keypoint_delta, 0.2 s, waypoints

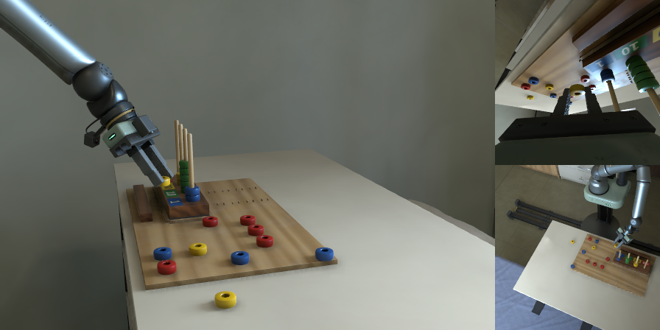R -168 265 989, 57 80 -20, 33 0 94, 28. Base. Camera 371, 0 24 97, 100 2 0

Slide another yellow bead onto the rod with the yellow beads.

R494473534519500546495500496 B500500500
